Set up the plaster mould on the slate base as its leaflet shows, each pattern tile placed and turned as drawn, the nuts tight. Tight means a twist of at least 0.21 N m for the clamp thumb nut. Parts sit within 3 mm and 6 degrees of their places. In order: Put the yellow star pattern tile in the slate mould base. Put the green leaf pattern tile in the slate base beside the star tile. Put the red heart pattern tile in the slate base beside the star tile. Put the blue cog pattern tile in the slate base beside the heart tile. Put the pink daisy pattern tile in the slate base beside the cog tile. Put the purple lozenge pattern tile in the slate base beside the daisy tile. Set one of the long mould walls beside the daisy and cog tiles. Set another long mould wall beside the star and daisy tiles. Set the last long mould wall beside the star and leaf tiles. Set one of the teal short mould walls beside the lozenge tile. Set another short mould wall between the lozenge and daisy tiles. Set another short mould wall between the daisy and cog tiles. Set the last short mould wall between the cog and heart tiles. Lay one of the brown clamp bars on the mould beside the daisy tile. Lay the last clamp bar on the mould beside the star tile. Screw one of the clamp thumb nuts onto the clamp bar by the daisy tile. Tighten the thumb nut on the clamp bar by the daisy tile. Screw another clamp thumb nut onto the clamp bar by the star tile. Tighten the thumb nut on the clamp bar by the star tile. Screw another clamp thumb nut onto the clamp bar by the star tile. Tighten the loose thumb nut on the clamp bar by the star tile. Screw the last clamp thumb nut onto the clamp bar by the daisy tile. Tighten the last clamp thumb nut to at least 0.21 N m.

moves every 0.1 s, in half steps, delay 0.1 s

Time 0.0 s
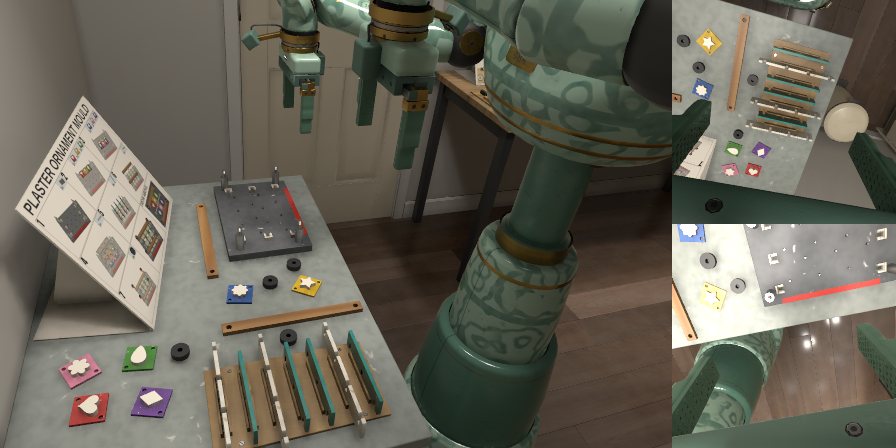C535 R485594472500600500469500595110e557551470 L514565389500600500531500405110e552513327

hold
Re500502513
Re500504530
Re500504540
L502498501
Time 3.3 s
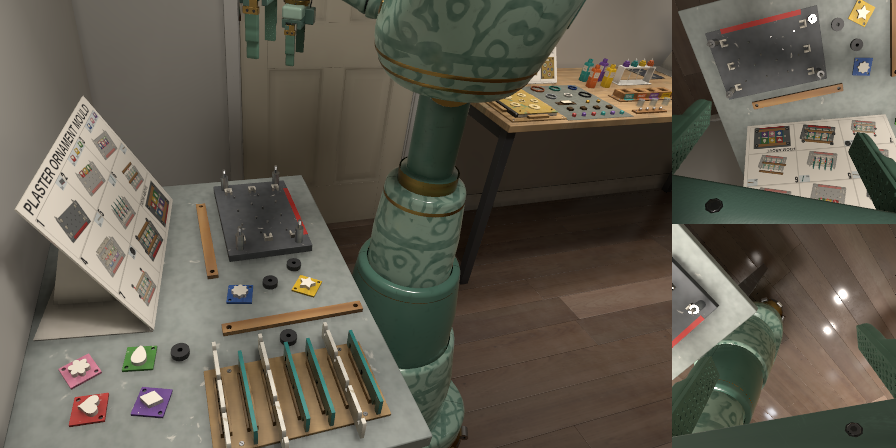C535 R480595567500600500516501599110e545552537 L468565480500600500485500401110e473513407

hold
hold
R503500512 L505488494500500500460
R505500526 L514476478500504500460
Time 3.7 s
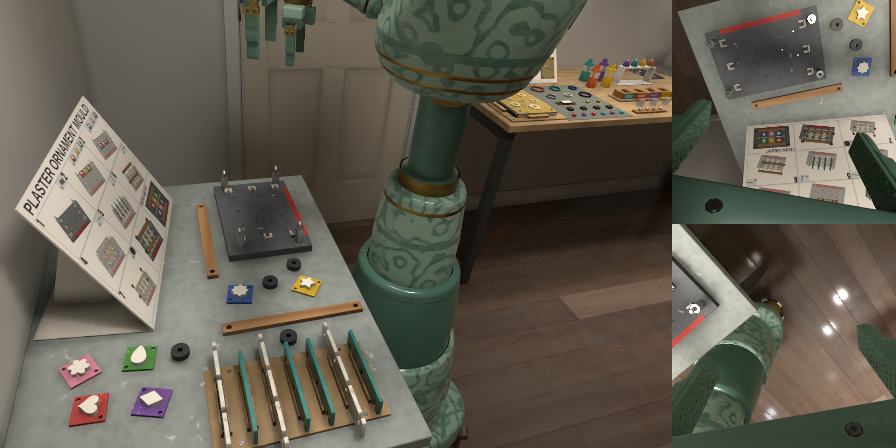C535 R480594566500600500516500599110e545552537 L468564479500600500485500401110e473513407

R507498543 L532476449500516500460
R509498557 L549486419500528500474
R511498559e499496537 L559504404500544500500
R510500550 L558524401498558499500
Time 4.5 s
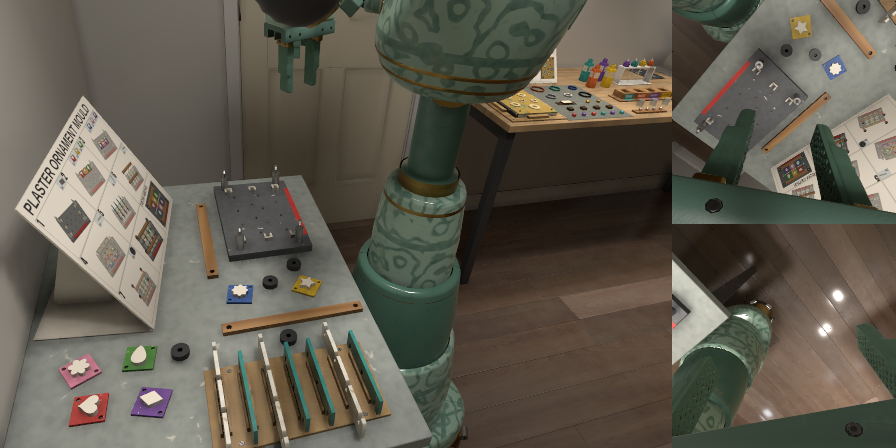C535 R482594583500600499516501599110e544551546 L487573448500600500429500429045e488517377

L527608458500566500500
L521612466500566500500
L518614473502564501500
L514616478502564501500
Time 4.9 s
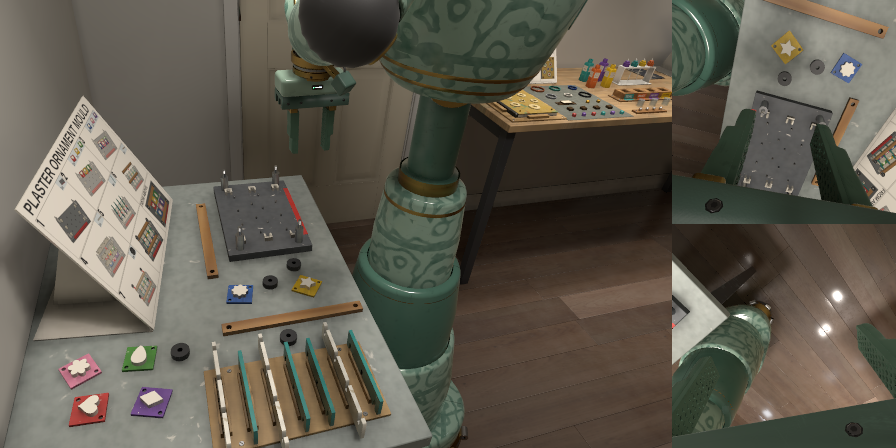C535 R483594584500600500516500599110e544551546 L492597440501600500404500471045e500524370

L511620483502566501500
L508618486502566501500e504526531
L507618490500566503500e498528542
L505614494502562501500
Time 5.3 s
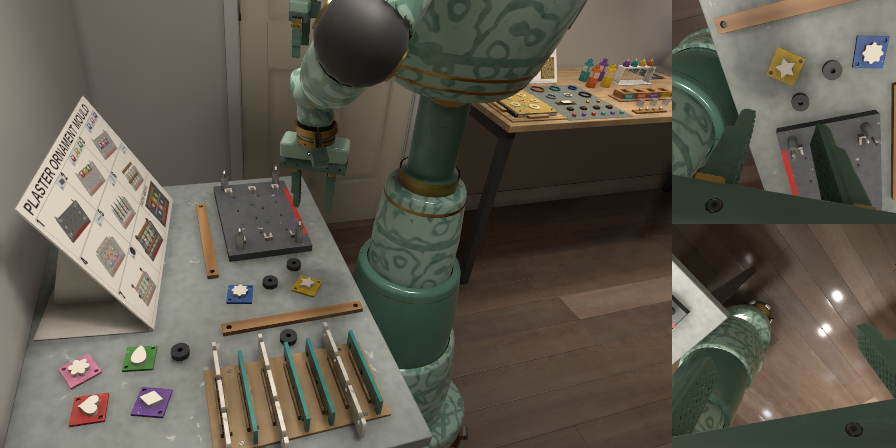C535 R483594583500600500516500599110e544551546 L495624436500600500402500521045e504530374

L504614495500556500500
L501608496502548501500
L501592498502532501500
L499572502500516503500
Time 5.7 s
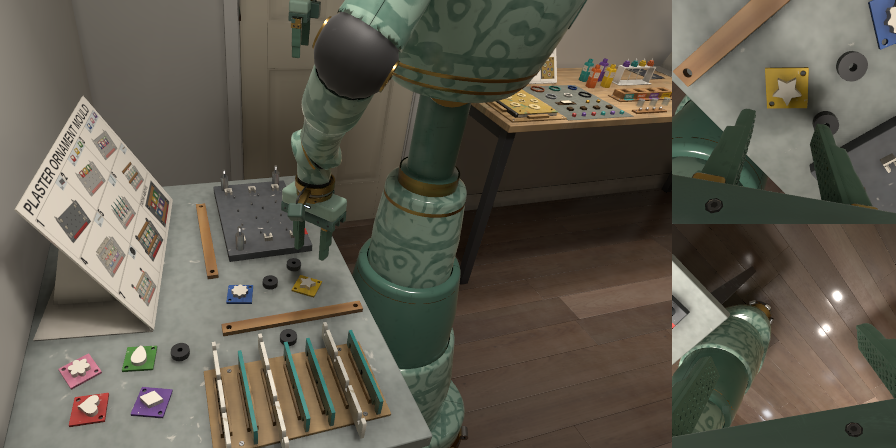C535 R482594584500600500516500599110e544551546 L495648435500600500418500557045e504537387

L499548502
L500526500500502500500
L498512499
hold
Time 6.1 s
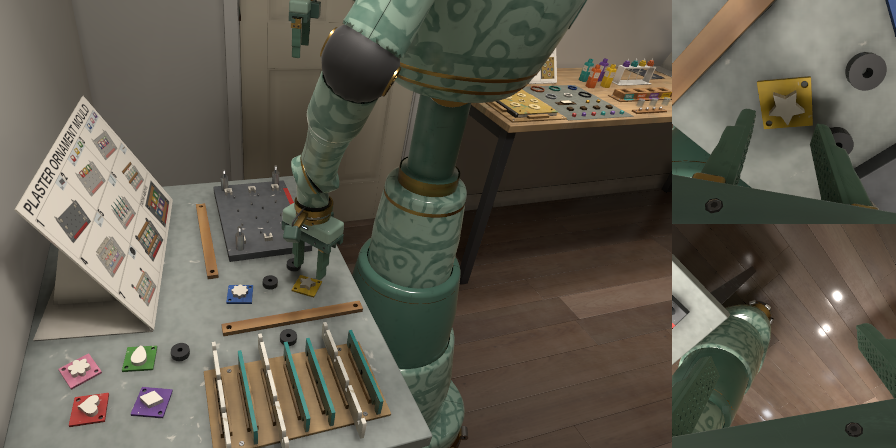C535 R483594584500600500516500599110e544551546 L495658435500600500421500561045e506542396

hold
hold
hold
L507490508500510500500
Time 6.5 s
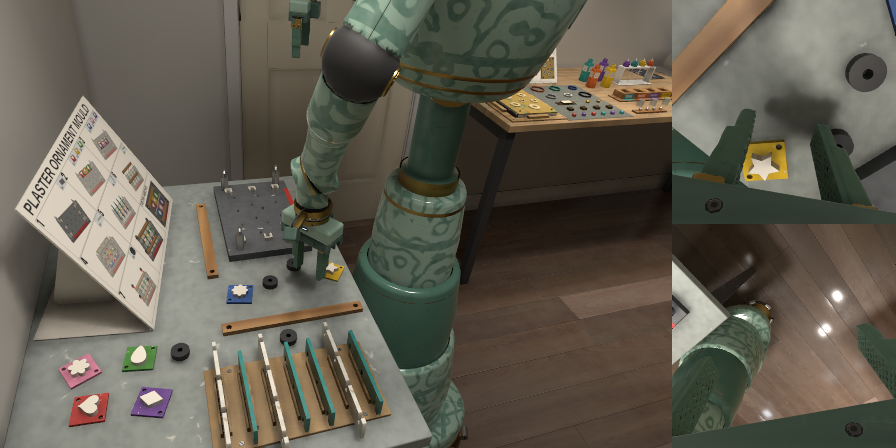C535 R483594584500600500516500599110e544551546 L495658435500600500421500561045e506542397

L518484516500524500500
L531486532500548500500
L543494543500568500500
L544504544500568500500
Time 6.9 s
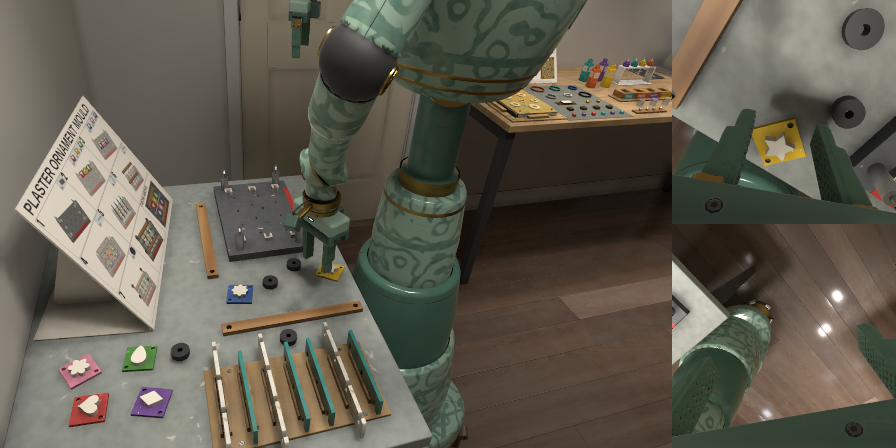C535 R482594583500600500516500599110e544551546 L500655440500600500439500579045e506542397

L537514534500556500500
L521520519500534500500
L508520506500514500500
L503512502
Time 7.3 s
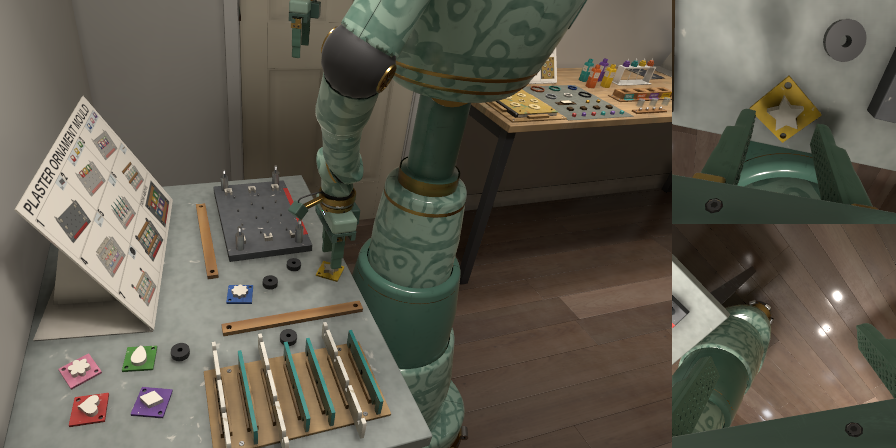C535 R483594584500600500516500599110e544551546 L506659446500600500471500596045e506544404

L502504501
L500500500500500500500
hold
L498502499
L498512499
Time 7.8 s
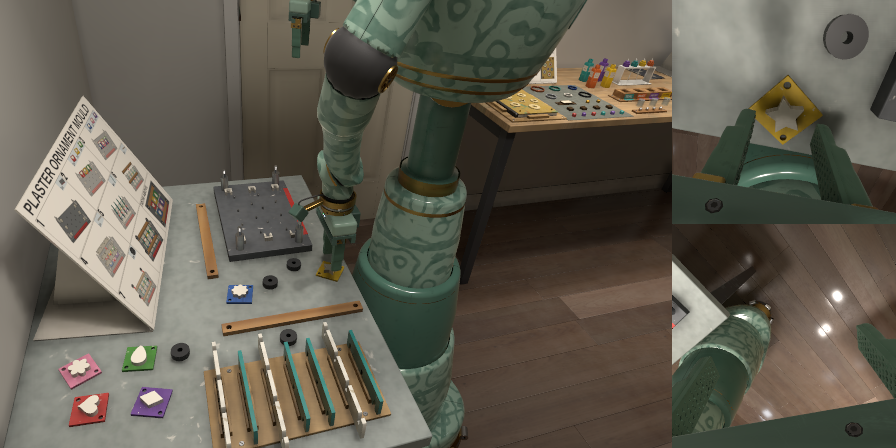C535 R483594584500600500516500599110e544551546 L506660446500600500471500596045e507545406

L500522500
L500524500
L503520500
L503512500
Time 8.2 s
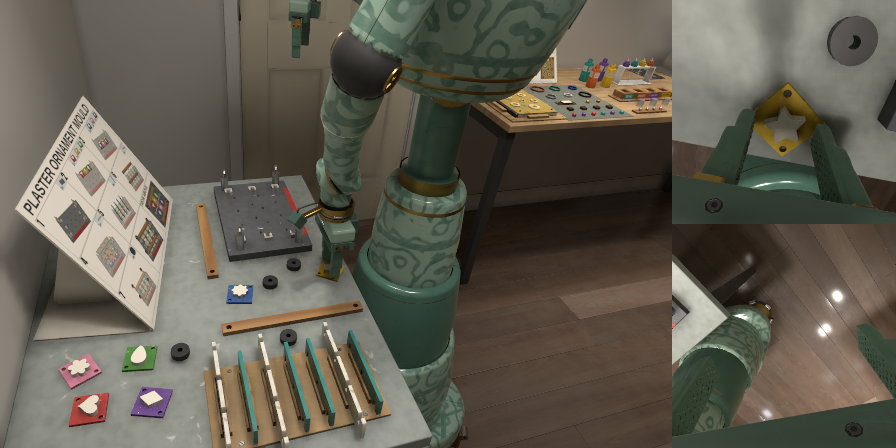C535 R483594584500600500516500599110e544551546 L506664446500600500471500596045e509546410

L498504499500500500460
L500500500502500501460
L500498500502500501469
hold
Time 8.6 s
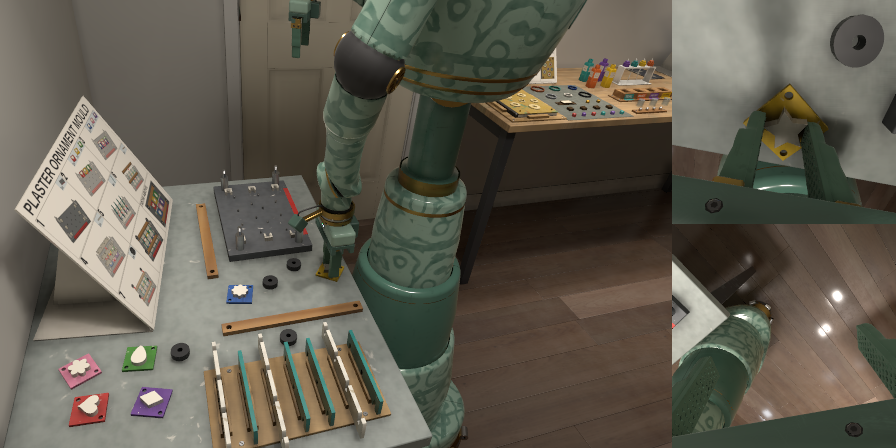C535 R482594584500600500516500599110e544551546 L506666446500600500471500596030e511547412

L500496500
L500484500
L500464500498498499500e471484465
L500430500498488499500e459472438
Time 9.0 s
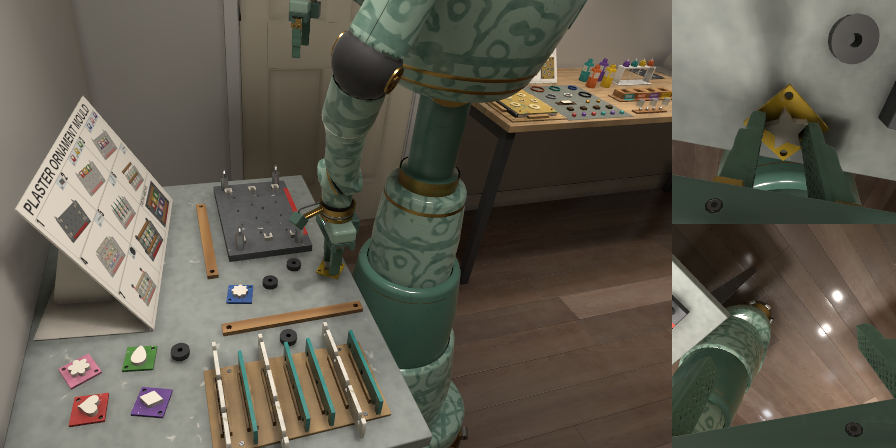C535 R483594584500600500516500599110e544551546 L506663446500600500471500596030e510546410

L499400502500474500500
L495384504500456500500
L494380505498442499500
L491380508498434499500
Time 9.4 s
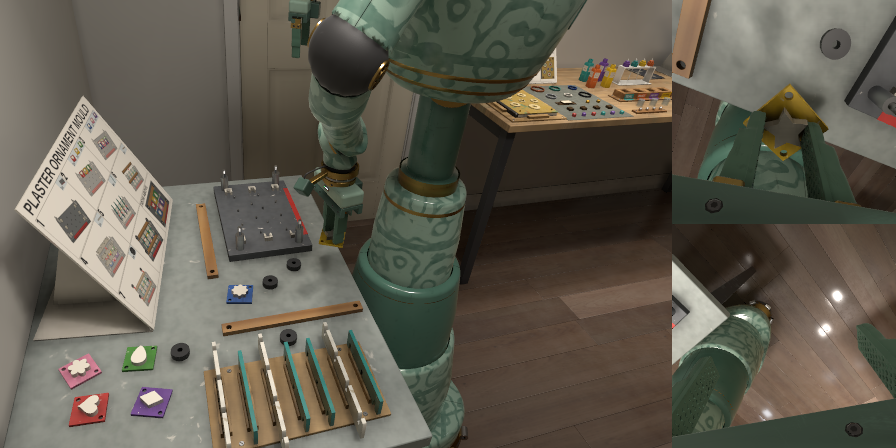C535 R482594583500600500516500599110e544551546 L506641447499600500448500586030e503540394

L489380511500430500500
L483380515500430500500
L478380519498430499500e483476479
L475386523498430499500
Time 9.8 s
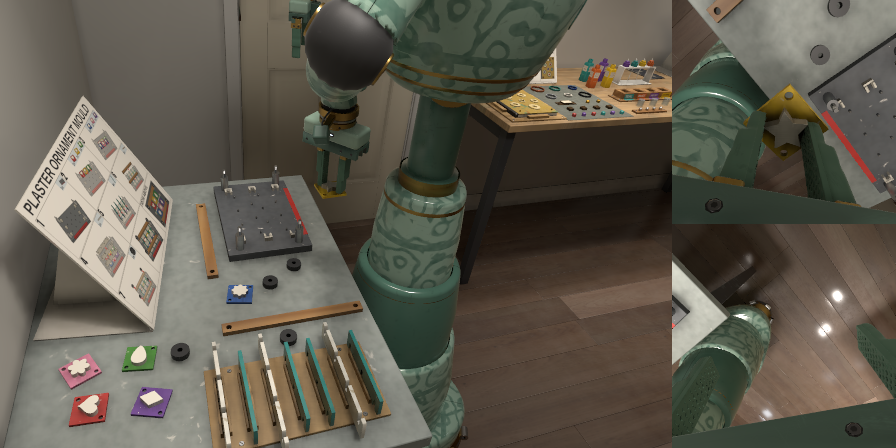C535 R483594584500600500516500599110e544551546 L502615449499600501413499549030e502534382

L467386530498430499500
L459392537498430499500
L453396545498430499500
L443408555498430499500
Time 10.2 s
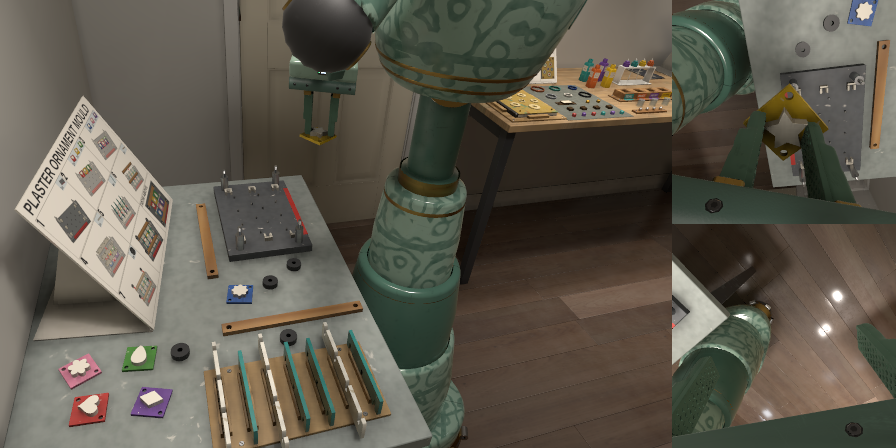C535 R483594583500600500516500599110e544551546 L495590456499600500400499499030e496530383

L431420563498430499500
L420438572498430499500
L416458577500432500500
L415476578502438501500
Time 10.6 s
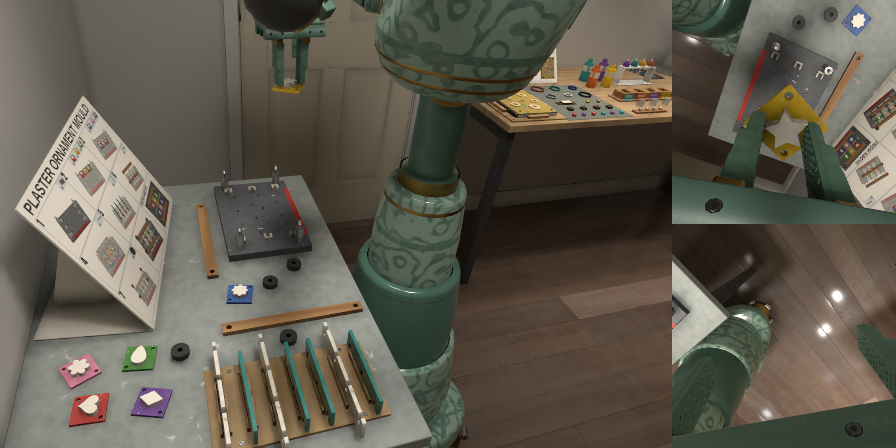C535 R482594584500600500516500599110e544551546 L479575470500600499414500449030e483524396

L417492575502446501500
L430508565502462501500
L445518551502478501500
L467522530
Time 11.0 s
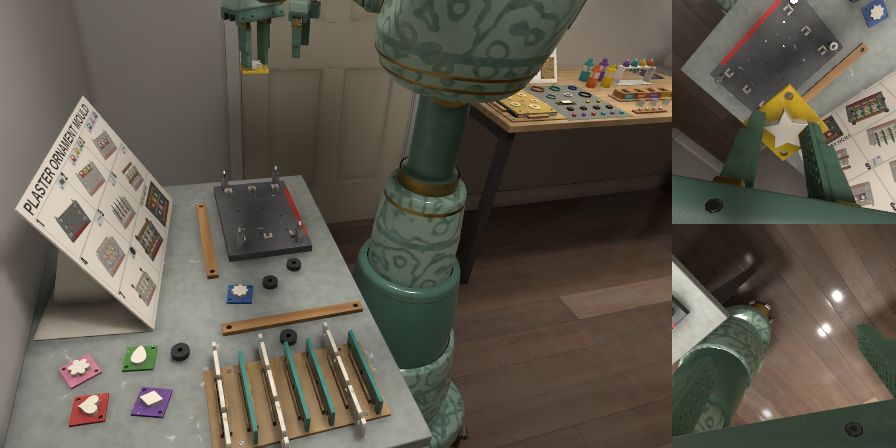C535 R482594584500600500516500599110e544551546 L462574485501600499437500422030e477520413

L486520512502498504500
L496514502
hold
L501500498500500500500
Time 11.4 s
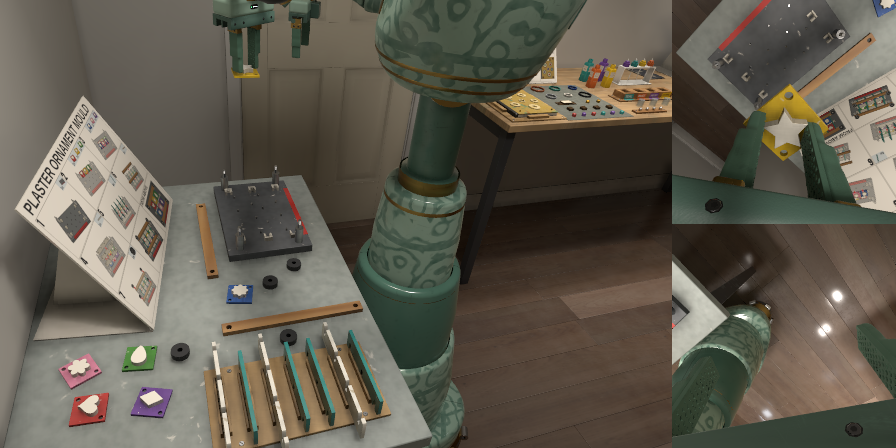C535 R483594583500600500516500599110e544551546 L459578488499600500439500421030e478521418

hold
hold
R500504500 L503504500
R500510500e500512503 L503512500e499510502
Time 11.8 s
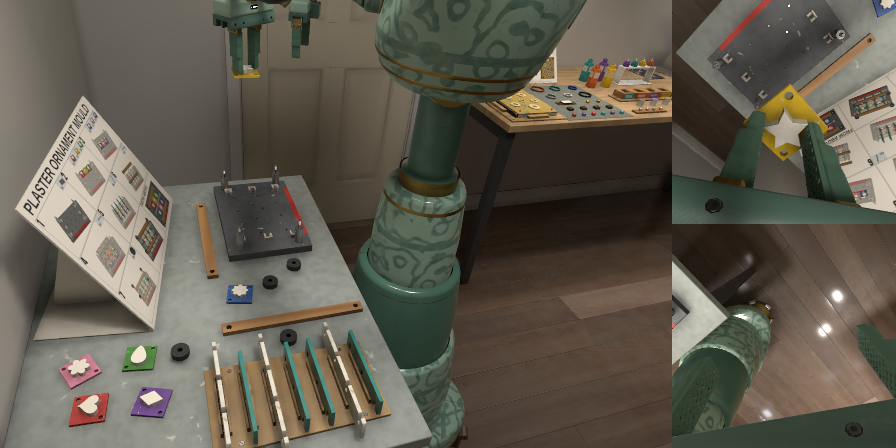C535 R482595584500600500516500599110e544551546 L459578488499600500439500421030e478521418

R500518500e502522504 L500520500e494516501
R501526498e500530503 L500526500e493522500
R500534500e500536500 L500532500e494528498
R500540500e500540500 L500540500e496534499
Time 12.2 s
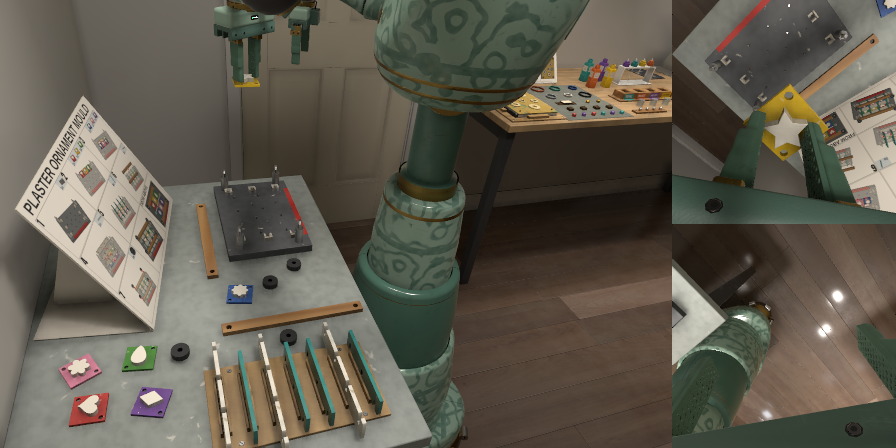C535 R482600584500600500516500599110e544555547 L459583488500600500439500421030e477524418

R500546500e498542496 L500546500e497538500
R501550498e498542493 L501550498e499540502
R501548498e499542494 L501548498e497540500
R502542501e500542500 L500542500e497538500
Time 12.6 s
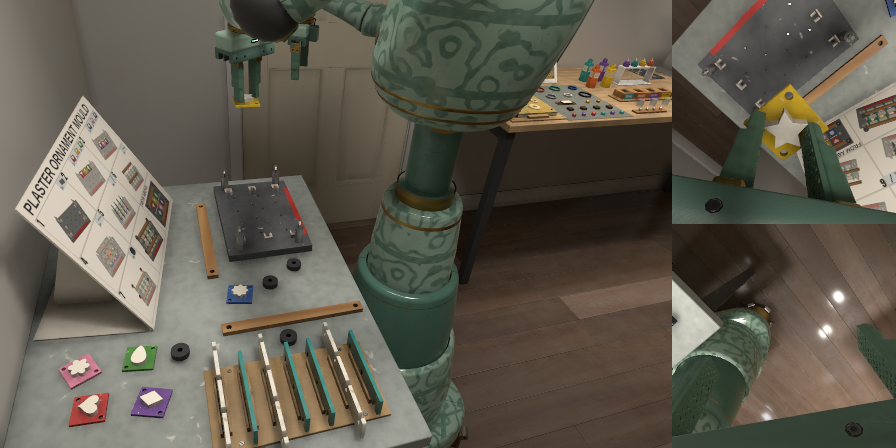C535 R482610584500600500516500599110e544564546 L459594488500600500439500421030e477533418

R500540500e499542502 L500540500e497538500
R500540500e500542500 L502540501e497538500
R501542498e498542499 L501540498e496538499
R501540498e500542500 L501538498e496538499
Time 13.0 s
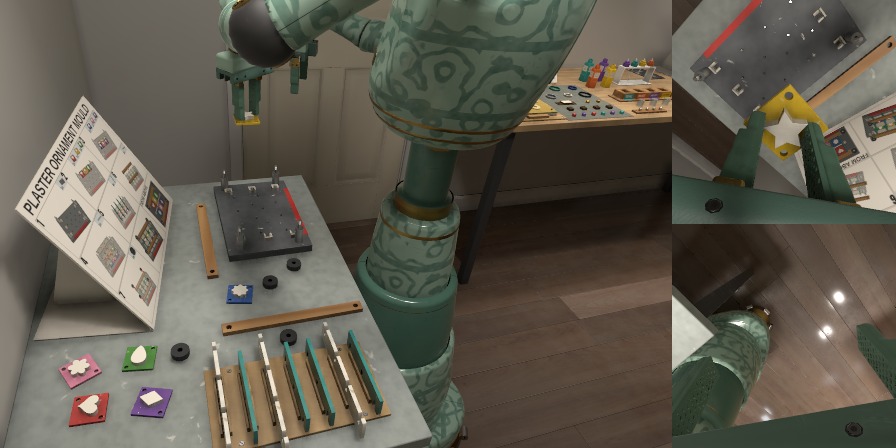C535 R482619584500600500516500599110e544573546 L459603488500600500439500421030e476541418

R500540500e500542500 L500540500e496538499
R502538501e499542502 L500540500e494538501
R502542501e500542500 L500542500e496540499
R501542498e500542500 L501540498e496540499
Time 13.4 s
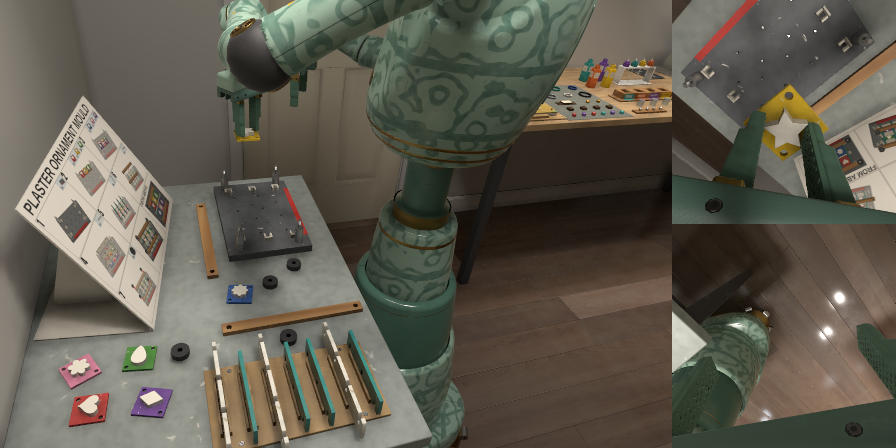C535 R483628584500600500516500599110e543582546 L459612488499600500439500421030e475549417

R501538498e499542502 L501538498e496538499
R501542498e499542502 L501542498500500497500e494540501
R500540500e499542502 L500542500e494540501
R500542500e497542500 L500542500500500500500e494542501
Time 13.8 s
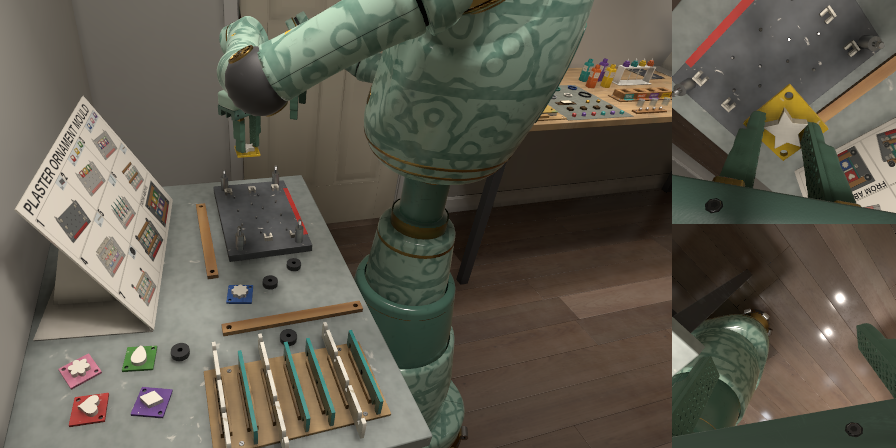C535 R483638584500600500516500599110e544591546 L459621488501600500439500421030e474558417

R500540500e499542502 L500540500e494540498
R500538500e500542503 L500538500e493538500
R503540500e499542502 L500540500e493538500
R503542500e498542499 L500542500e493540500
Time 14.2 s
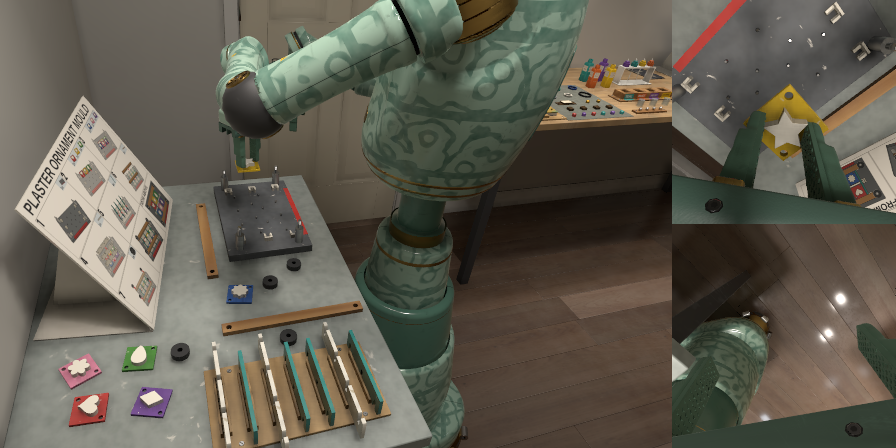C535 R482646584500600500516500599110e544601546 L459630488500600500439500421030e473567417

R500542500e497542500 L501540498e494540498
R500540500e499542502 L503538500e493540500
R500538500e500542503 L500538500e491538498
R501538498e500542503 L500540500e490538500
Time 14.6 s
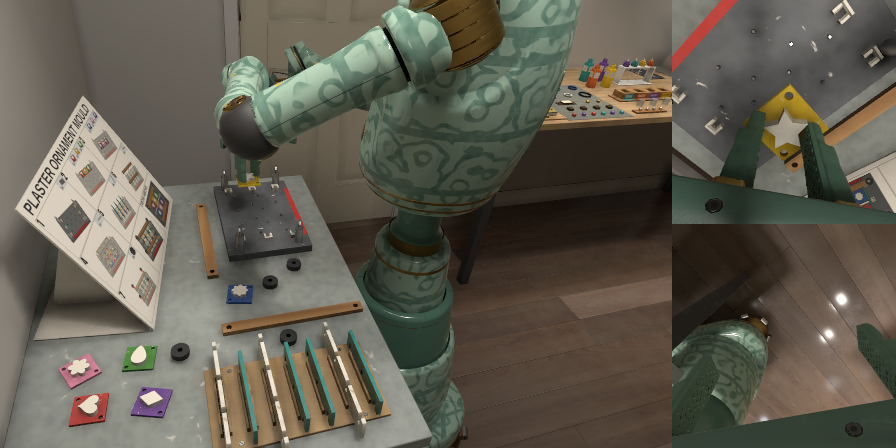C535 R483655584500600500516500599110e544610546 L459639488500600500439500421030e471575417

R501540498e499542502 L500540500e491540498
R502540501e499542502 L500538500e491538498
R502540501e497542500 L503540500e490538500
R500540500e499542502 L503540500e488538499
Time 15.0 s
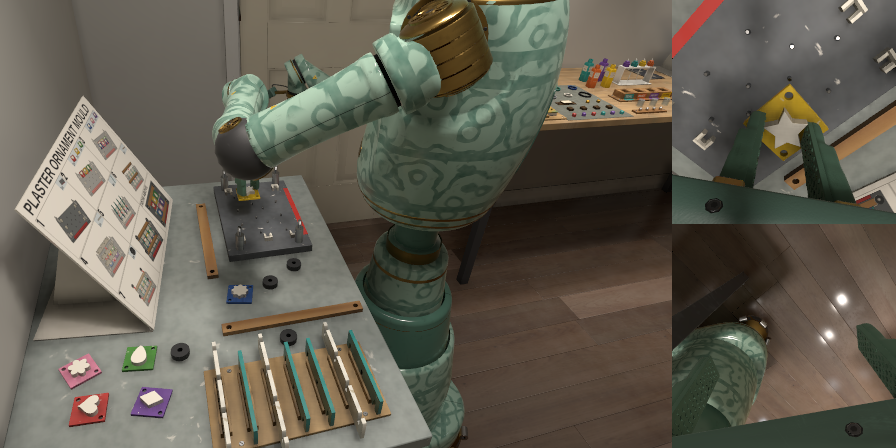C535 R483664584500600500516500599110e544619546 L459648488500600500439500421030e469584417

R500536500e499542504 L500536500e488534499
R501530498e501542508 L500530500e484532498
R500520500e501532508 L500518500e486522499
R500512500e501518506 L501512498e490510500
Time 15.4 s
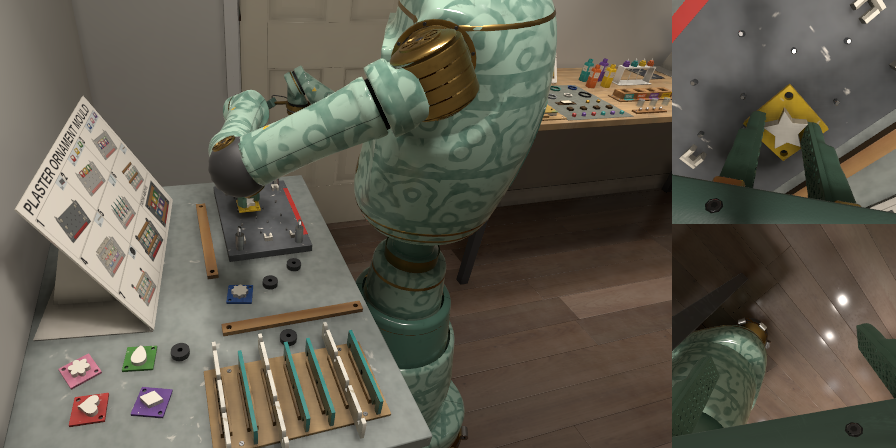C535 R482672583500600500516500599110e544628547 L459655488500600500439500421030e467591416

Re499506502 L500504500e494500501
hold
hold
L498508499
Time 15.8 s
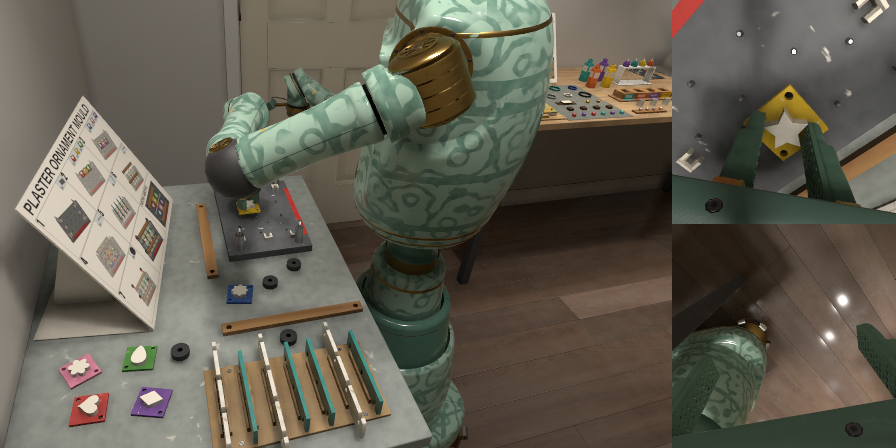C535 R482672584500600500516500599110e544631547 L459656488500600500439500421030e465592416

L497516498500498500500
L497516498
L498514499
L501512498
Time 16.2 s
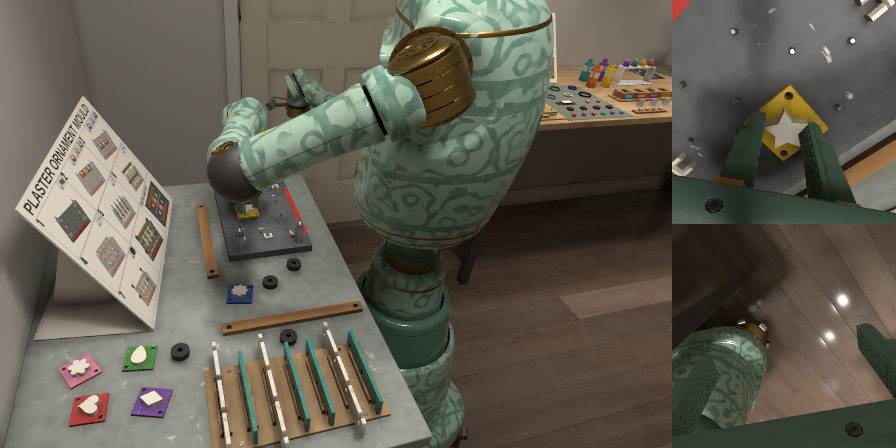C535 R482673584500600500516500599110e544631547 L458659487500600500440500420030e466594416

L503510500
L500506500
L500504500
hold
hold
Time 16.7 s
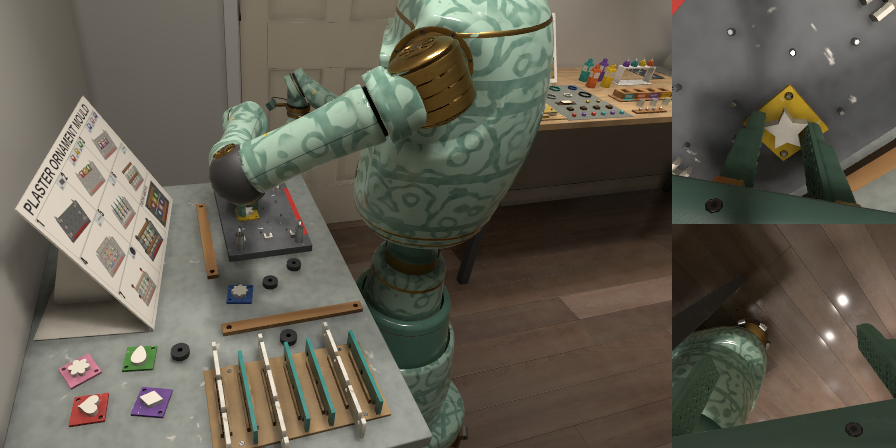C535 R482673584500600500516500599110e544631547 L458660487500600500440500420030e467595416

L500500500500500500500
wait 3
L500500500500500500511
hold
hold
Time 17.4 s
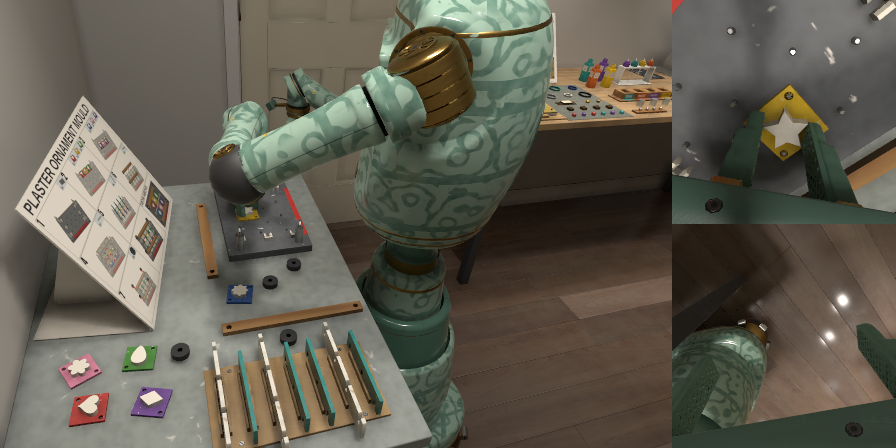C535 R482673584500600500516500599110e544631547 L458660487500600500440500420041e467595416

hold
L501494498
L501480498
L500462487500502500497
L495442464500504500500
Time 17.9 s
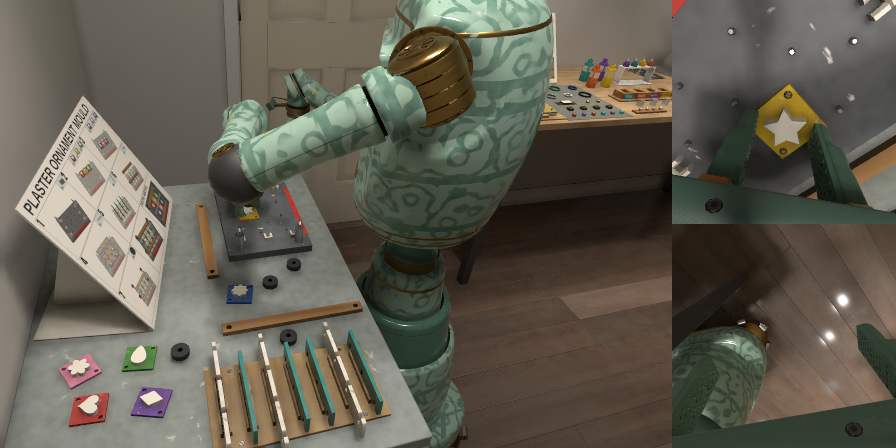C535 R482673584500600500516500599110e544631547 L458659487500600500440500420041e466594416

L490436434498510499500
L486456403498518499500
L483480384498522499500
L484496379501524498500
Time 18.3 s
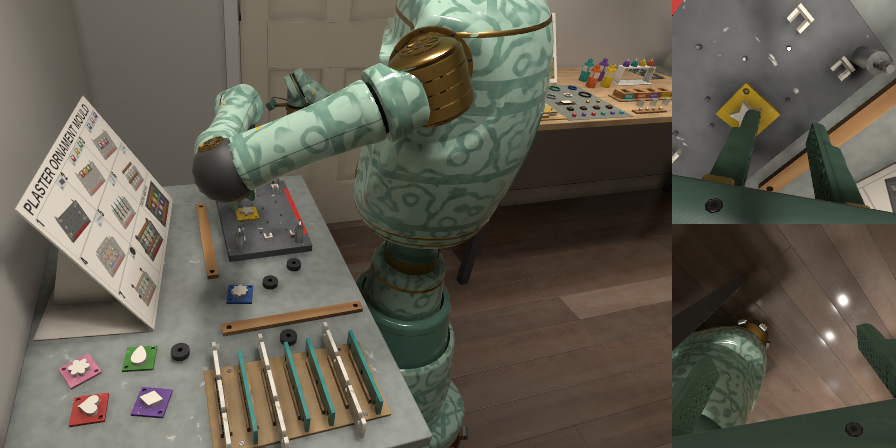C535 R482673584500600500516500599110e544631547 L456647474499600500434499425038e464586402

L483500381501526498500
L482500378498526499500
L483500381498526499500
L483500381498526499500
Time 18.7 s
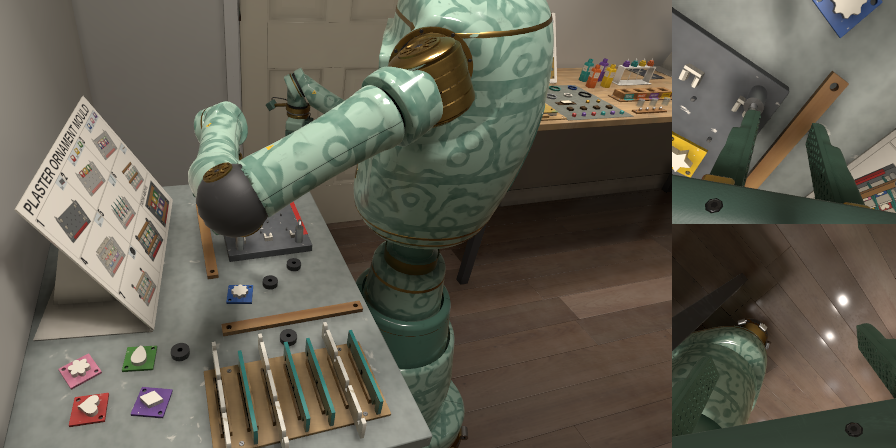C535 R482673584500600500516500599110e544631547 L453646448500600501421500439038e472583378

L483500381499526502500
L482500378500526500500
L483500381500526500500
L481500380497526500500
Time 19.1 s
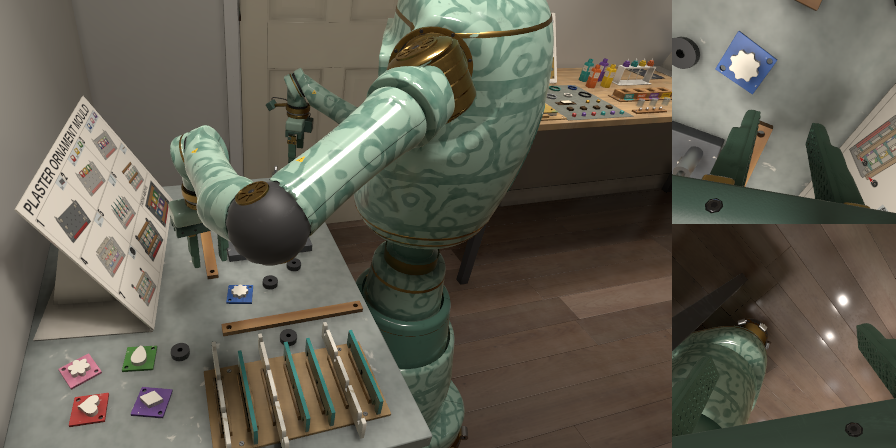C535 R482673584500600500516500599110e544631547 L449647422500600501410500456038e485577360

L477500382497526500500
L466500386500526500500
L451502400500524500500
L428508427500522500500
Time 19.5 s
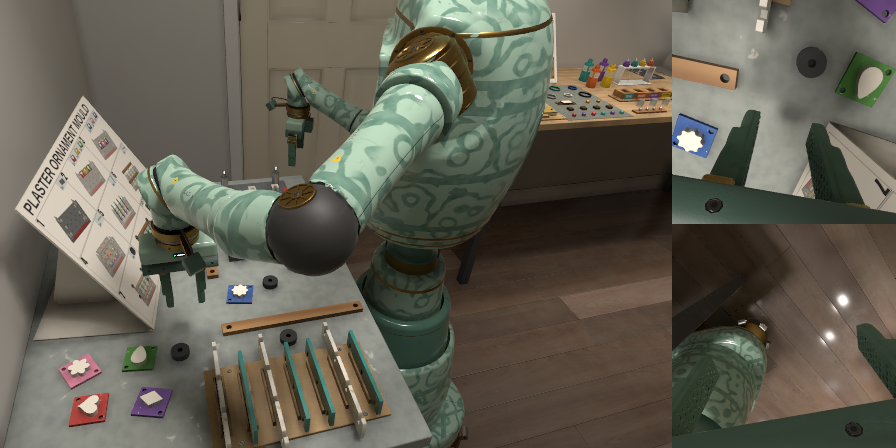C535 R482673584500600500516500599110e544631547 L444647396500600500403500474038e496571350

L418520455499518502500
L439540478499510502500
L470550493499504502500
L490540500499502502500
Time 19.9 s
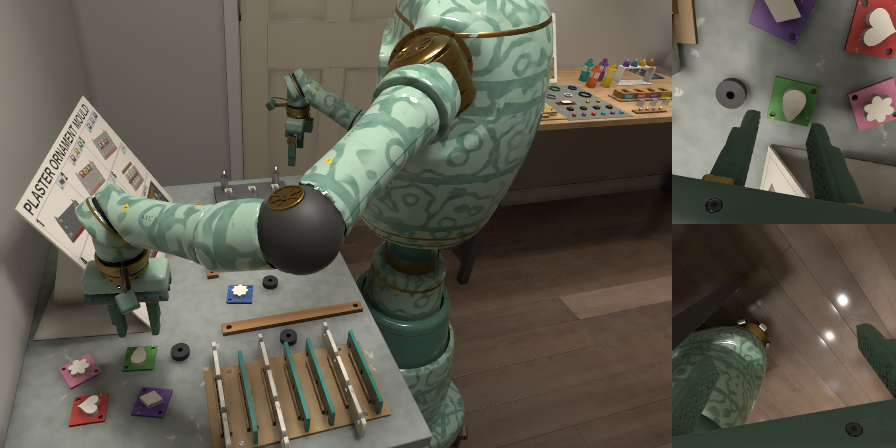C535 R482673584500600500516500599110e544631547 L429652384501600501401501486038e491574354

L498524503
hold
hold
hold
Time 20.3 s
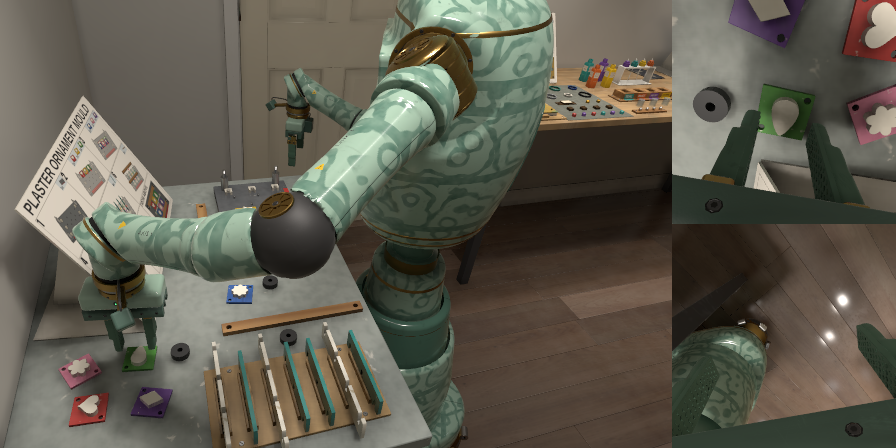C535 R482673584500600500516500599110e544631547 L428658384500600500401500487038e490577356

L500500500
hold
L500502500
L500510500
L502520501
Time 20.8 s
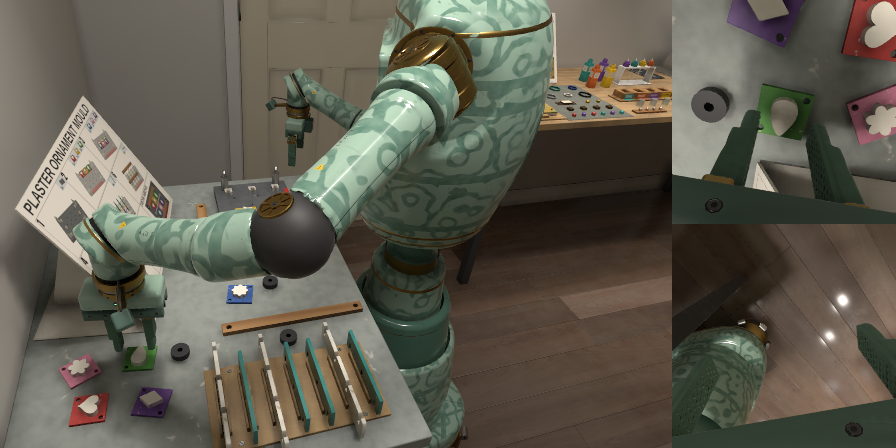C535 R482673584500600500516500599110e544631547 L428658384500600500401500487038e490577356

L502528501
L501530498
L501522498
L500512500
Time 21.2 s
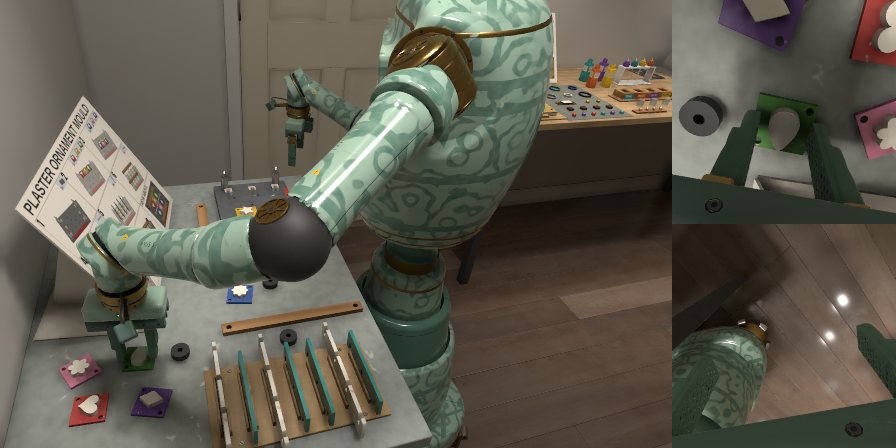C535 R482673584500600500516500599110e544631547 L428664384500600500401500487038e489580358

hold
L501500498500500500462
hold
hold
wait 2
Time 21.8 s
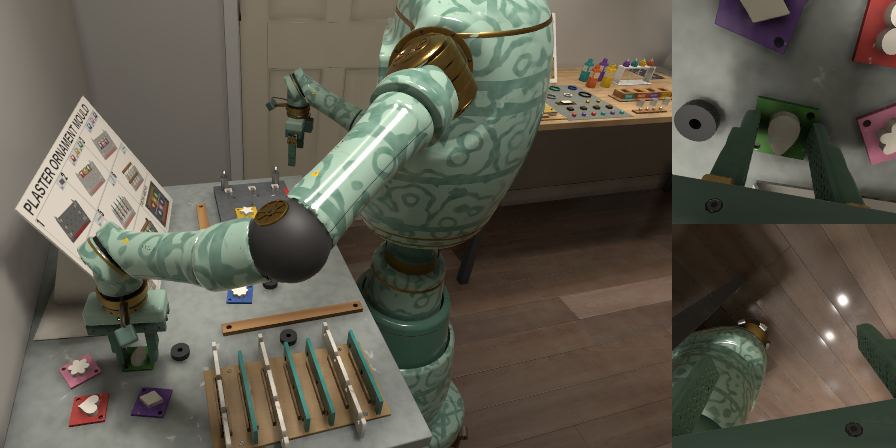C535 R482673584500600500516500599110e544631547 L428665384500600500401500487038e489581358

hold
hold
hold
L502494501
L500480503500498500500
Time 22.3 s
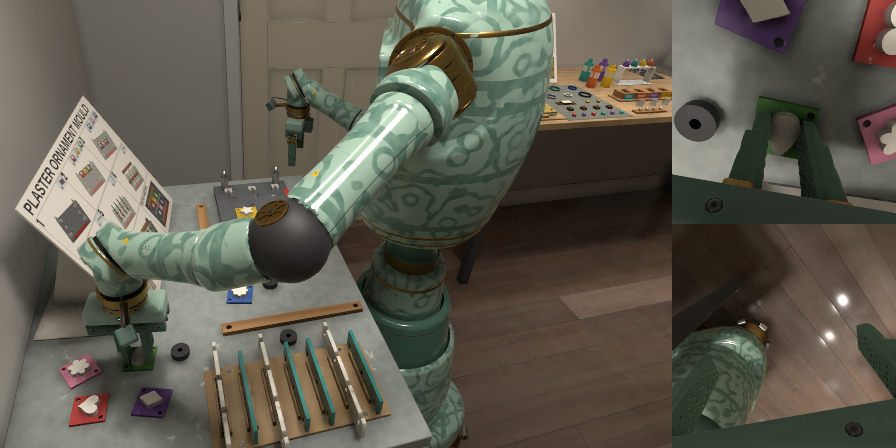C535 R482673584500600500516500599110e544631547 L428665384500600500401500487022e489581358

L503458510500486500500
L507436528500462500500
L512432550500436500500
L519450577500418500500
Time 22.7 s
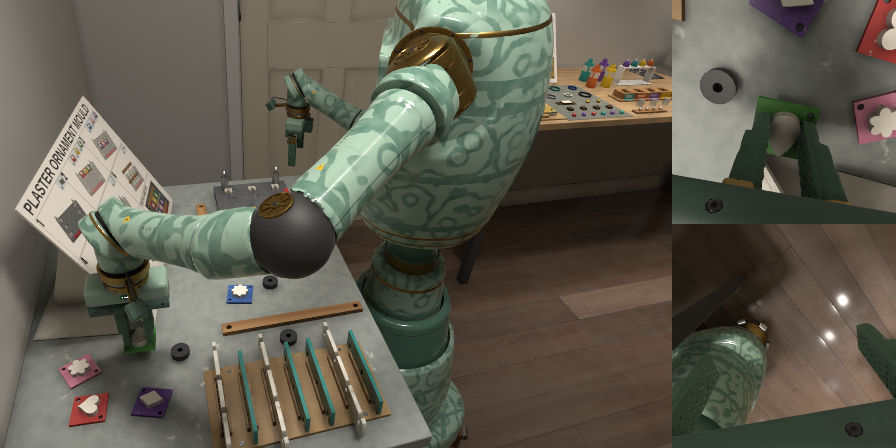C535 R482673583500600500516500599110e544631547 L429655388499600500406499467022e490577356

L522474593500410497500
L523490598500408497500
L525498602500406500500
L526500601500406500500
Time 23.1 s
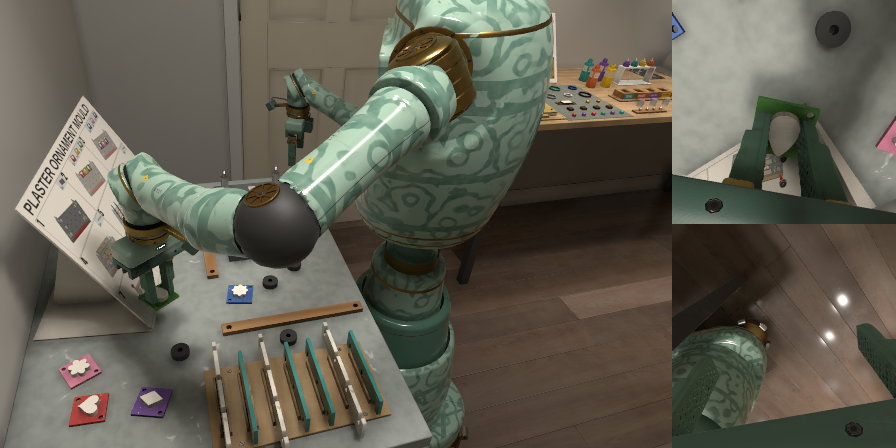C535 R482673584500600500516500599110e544631547 L433650408500600499447499416022e486577359

L526498598500408500500
L525498599500408500500
L524500604502420501500
L527500609503448500500
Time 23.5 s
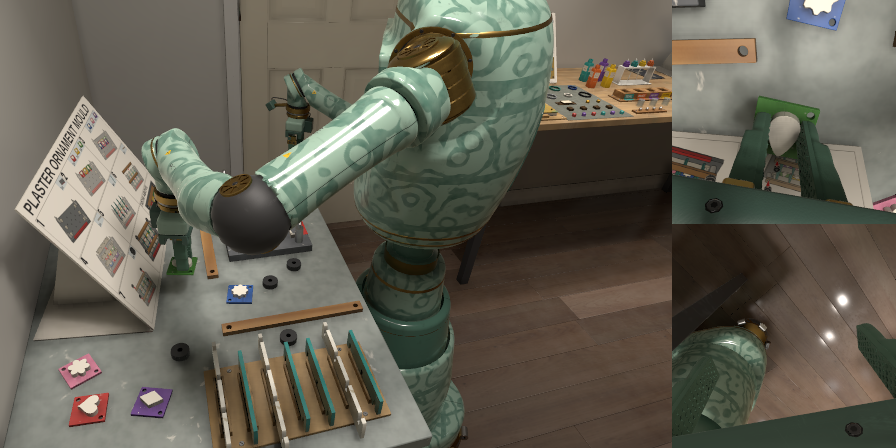C535 R482673583500600500516500599110e544631547 L438650430500600499512499401022e478580368

L529498613501474498500
L530498616500490500500
L528498615
L528498615
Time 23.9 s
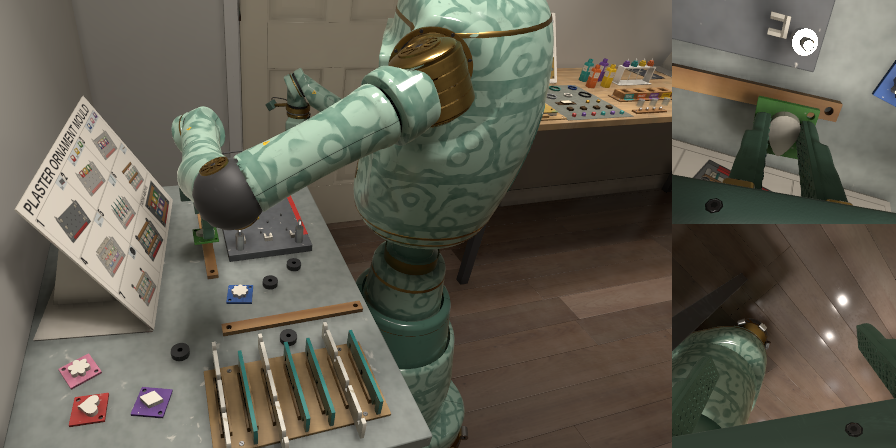C535 R482673584500600500516500599110e544631547 L444650454500600499530499405022e468584385

L530498616
L528500615
L528500615
L528502612
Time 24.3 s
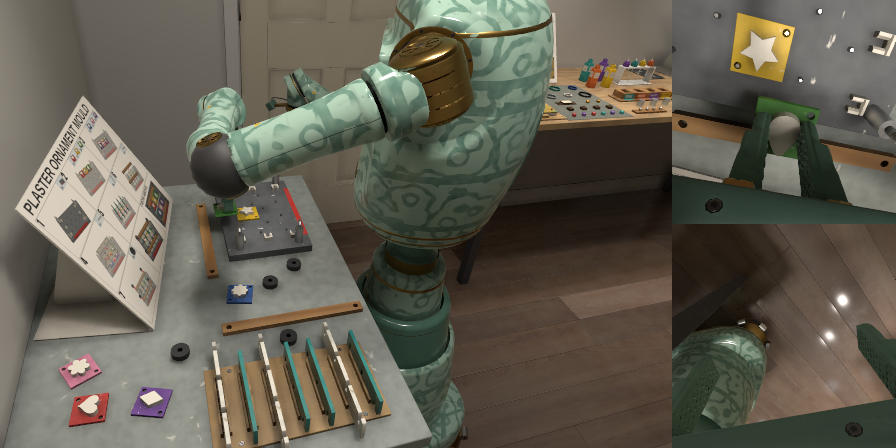C535 R482673584500600500516500599110e544631547 L450650480500600499530499405022e463586406

L525508599
L520520579
L513526553
L506526525
